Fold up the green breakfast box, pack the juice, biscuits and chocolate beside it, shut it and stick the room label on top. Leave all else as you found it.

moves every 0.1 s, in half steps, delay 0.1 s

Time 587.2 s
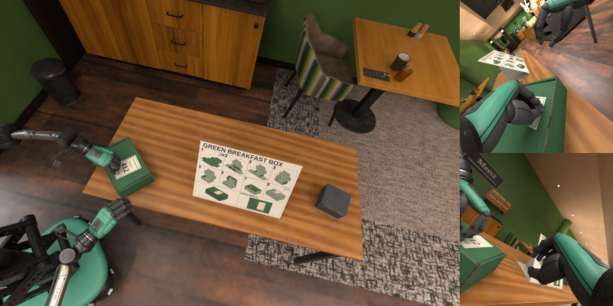C561 R420725312547561563537421549019t516529625i521564625m504564626r487565621l472567610e377722185 L395742353520598492409522535000t514456623i521448626m504450625r487449622l473447609e283721381

L520504514t501492497
L522506515
L520506514t502494498
L519504516t502492498i499508497
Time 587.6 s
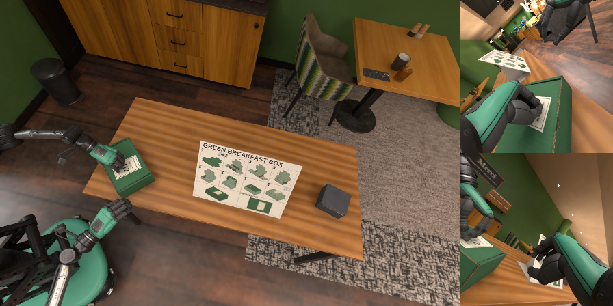C561 R420725312547561563537421549019t516529625i521564625m504564626r487565621l472567610e377722185 L398742355520598492409521535000t514455623i521448626m504451625r487449622l473447609e286721380

L519504516
L519506516t501493498
L513506510t501496498i500507498m501502499
hold
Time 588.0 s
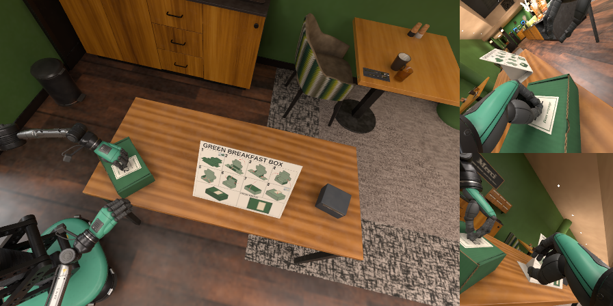C561 R420725312547561563537421549019t516529625i521564625m504564626r487565621l472567610e377722185 L402742358520598492409521535000t515455623i521447626m504450625r487449622l473447609e290720379

hold
Lt501494498
R500500500498500499500t499498500i500503501m500502500r500502500l500503500 L501502503i499505498m500501499
R504496497496498503500t499492500i500508501m500508500r500508500l500508500 L498486504t500505501i499496500m499492501r499491502l498492502
R507492494493496506500t500487500i500513500m500513500r500511500l500512500 L493468506500498500500t500525503i500478502m499476503r500479502l497478503
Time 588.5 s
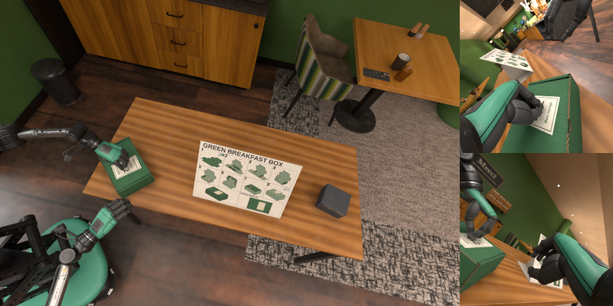C561 R420726312547562563537421549020t515529625i521565625m504565626r487565621l472567610e377721185 L402742358520598492409521535000t515455623i522448626m504450625r487449622l473447609e290720379

R509488491492494507500t500483500i500516500m500516500r500515500l501513500 L478456514500496500500t501535501i502466500m500463500r499469500l499467500
R509490491491494509500t500482500i500517500m500516500r500517500l500516499 L459456525498494499500t501533500i500468500r501476499l502477498
R509490491491494509500i500512500m500512500r500513500l500512499 L440462538496490498500m501485498l502486497
R509490491492494507500 L427470547495488497500i498491498m500494499r501490499l501492498
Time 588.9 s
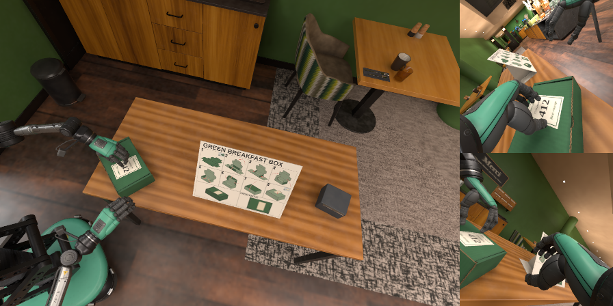C561 R421724310542567561539426555056t515511625i521583626m504582626r487582621l473584610e381713183 L398734362520598492408522532054t515487625i523420628m504417626r487420623l471416611e286718382

R509490491492494507500l500502499 L420472553495488496500i499496498
R509490491491496509500 L417474553495486496500e405478519
R509490491491496509500 L415474553495486497500e402470515
R509490491492494507500 L415474553495486497500e404466507
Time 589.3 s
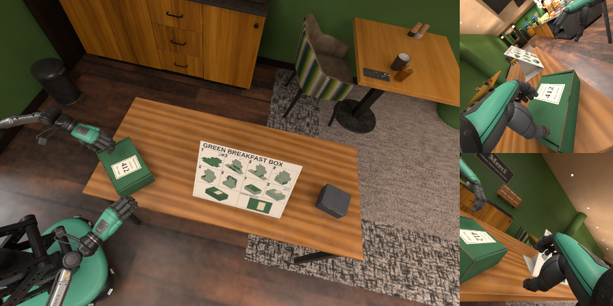C561 R423722308535574558541432561069t515504625i521589626m504589626r487589621l473589609e383704181 L381728373524597491406526522070t515496625i521411625m504411625r488410622l472410609e267715386

R509490491492494507500 L418474552495486497500e404460501
R509490491490494506500 L418474552495488497500e403448494
R509492491490496506500 L418476552495488497500e403432489
R509490491492496507500 L425476546495488497500
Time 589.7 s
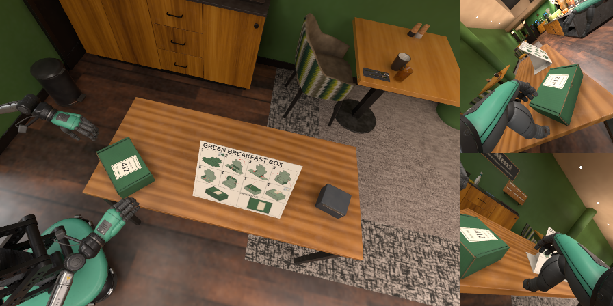C561 R425720306528579554542439567069t515504625i521589626m504589626r487589621l473588610e384697180 L363722384528596490405529511070t515496625i521411625m504411625r488410622l472410609e246705387

R504494495 L454486527496492498500
R503496499499498502500
L499500502
hold
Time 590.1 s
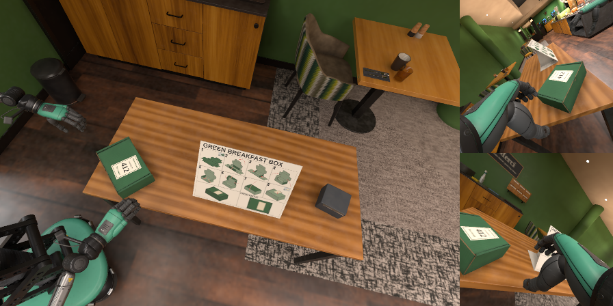C561 R426719305525582552543443570069t515504625i521589626m504589626r487589621l473588610e384695180 L352719391531595490405531504070t515496625i521411625m504411625r488410622l472410609e233693384

R500498500
hold
L500500500
hold
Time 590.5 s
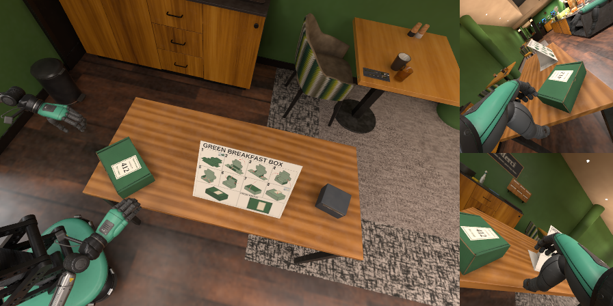C561 R426719305524582552542443570069t515504625i521589626m504589626r487589621l473588610e385695180 L352719391530595490405531504070t515496625i521411625m504411625r488410622l472410609e233693384

hold
R498498499
hold
hold
hold
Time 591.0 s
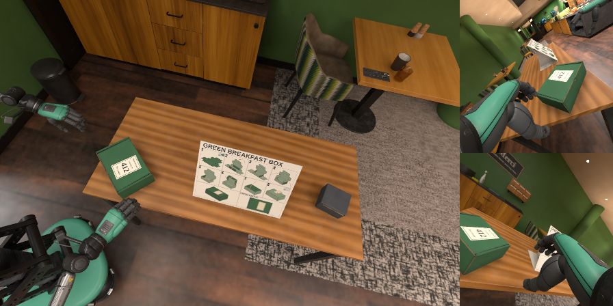C561 R426719305524582552542443570069t515504625i521589626m504589626r487589621l473588610e384695180 L352719391530595490405531504070t515496625i521411625m504411625r488410622l472410609e233694384

hold
hold
hold
hold
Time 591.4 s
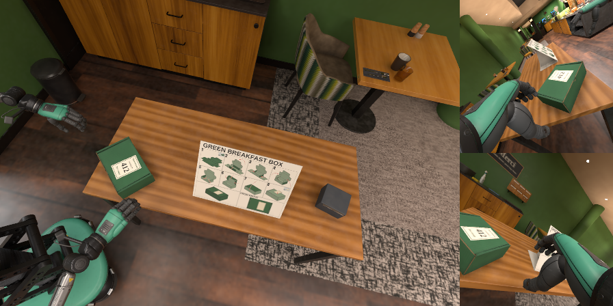C561 R426719305524582552542443570069t515504625i521589626m504589626r487589621l473588610e384695180 L353719391530595490405531504070t515496625i521411625m504411625r488410622l472410609e233694384

hold
hold
hold
hold
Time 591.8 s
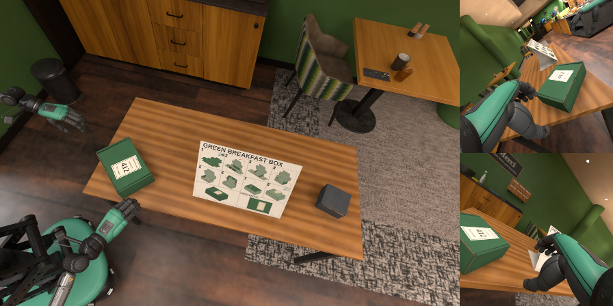C561 R426719305524582552542443570069t515504625i521589626m504589626r487589621l473588610e384695180 L353719391530595490405531504070t515496625i521411625m504411625r488410622l472410609e233694384

done
